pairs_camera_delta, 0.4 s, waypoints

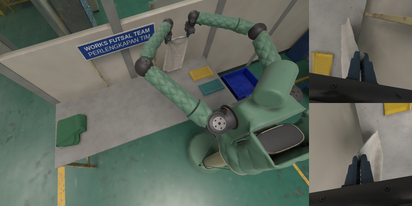R 317 -648 1287, 1 24 97, 34 91 -23, 4. L 109 -574 1271, 1 25 97, -34 -91 24, 4. Base. Camera 2160, -9 -46 -88

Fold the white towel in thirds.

R: position x=-5 y=+1 z=+5 rotation rx=+1.1 ry=-0.6 rz=-0.3 grip=-4 | L: position x=-2 y=+4 z=+13 rotation rx=+0.1 ry=+0.0 rz=-0.2 grip=-4 | base forward=+0 left=+0 turn_left=+0.1
